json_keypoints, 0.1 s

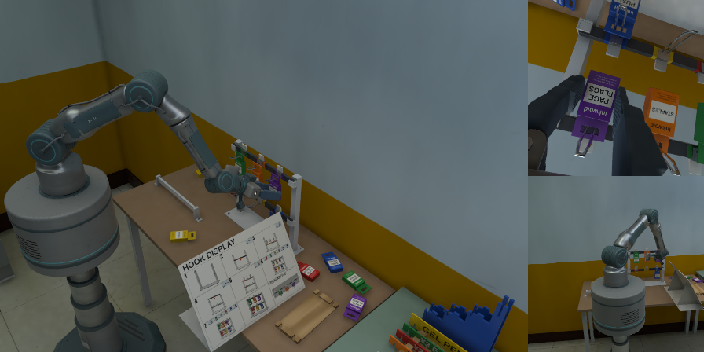R 451 -598 281, 82 -31 -49, 35 93 0, 49. Base. Camera -760 -1264 1240, 73 41 -55, 50 -87 1
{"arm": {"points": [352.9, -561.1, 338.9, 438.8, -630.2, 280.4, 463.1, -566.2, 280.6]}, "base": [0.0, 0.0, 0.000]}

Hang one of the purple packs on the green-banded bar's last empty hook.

{"arm": {"points": [353.1, -561.0, 338.4, 436.7, -636.1, 279.7, 465.6, -559.9, 280.0]}}
